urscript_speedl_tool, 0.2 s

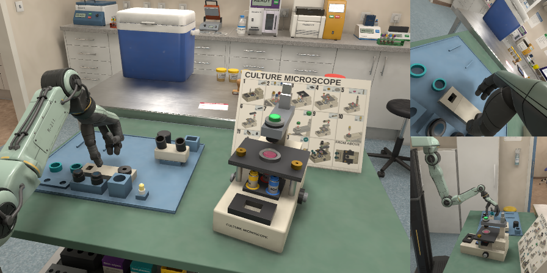R -276 479 813, 19 97 -14, 22 10 97, 63, tips 20 15 149, 31 97 150, 8 97 150, -13 49 80. Camera 561, 1 45 89, 100 -3 0

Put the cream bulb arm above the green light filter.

speedl(in_tool([0.042, 0.004, 0.014, 0.03, 0.02, -0.05]), a=5)
rq_move(116)
set_thumb([0.000, 0.000, 0.000])
set_index([0.000, 0.000, 0.000])
set_middle([0.000, 0.000, 0.000])
set_ring([0.000, 0.000, 0.000])
